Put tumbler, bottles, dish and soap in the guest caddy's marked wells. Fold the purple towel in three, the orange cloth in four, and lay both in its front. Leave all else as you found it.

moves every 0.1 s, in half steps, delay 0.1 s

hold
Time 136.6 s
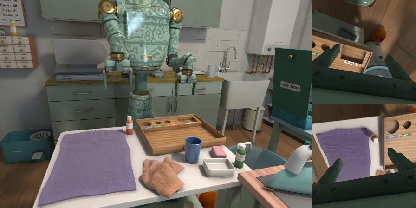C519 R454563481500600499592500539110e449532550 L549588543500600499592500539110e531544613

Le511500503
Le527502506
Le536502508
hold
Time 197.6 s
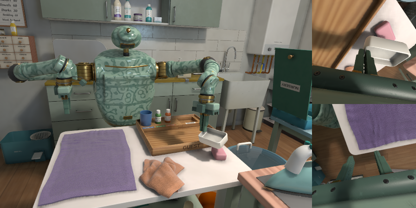C519 R396592469500600500527500404049e330552494 L555601448497599483563489423004e574538527

L506496553510536499500
L505496551510536499500
L504496541508530498500
L500496521
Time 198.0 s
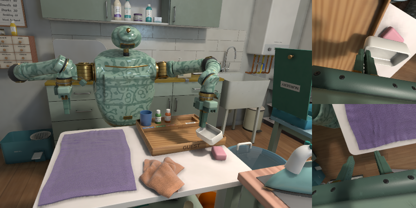C519 R396592469500600500527500404049e330552494 L556600457496599491543493410004e578538532

hold
L500498500500500500500
hold
hold
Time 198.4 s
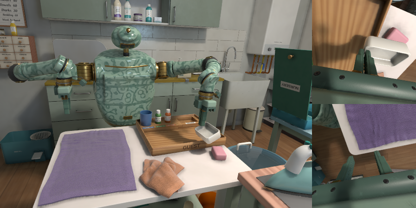C519 R396592469500600500527500404049e330552494 L556600461496600494533496406004e578538533

L500496521502514499500
L503496543506530500500
L506494553509536501500
L506494553509538501500
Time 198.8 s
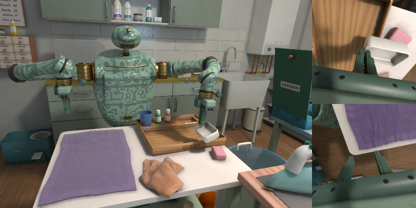C519 R396592469500600500527500404049e330552494 L556600464495600496527497404004e580539536

L505494551509538503500
L504494551509538503500
L504496551508536504500
L505496551508536504500
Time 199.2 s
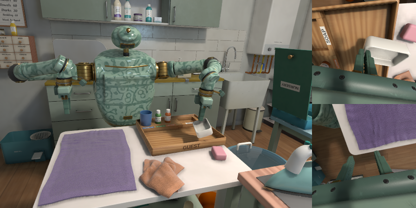C519 R396592469500600500527500404049e330552494 L557599475493600504499504400004e583540542

L505496551508536506500
L504494551509536508500
L504494553509536508500
L505494551509536508500
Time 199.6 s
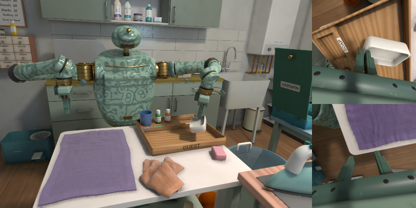C519 R396592469500600500527500404049e330552494 L558599487492599513469510405004e586541548

L505496551507538508500
L505496551507536508500
L504494551507536510500
L504494551508536512500e507502527
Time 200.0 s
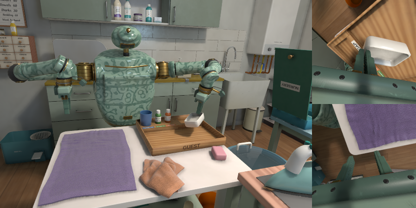C519 R396592469500600500527500404049e330552494 L560598498491597521444512418004e588543555

L504496551508536512500e505502528
L505494551508534512500e505504530
L505492551506534513500
L504496551507534515500
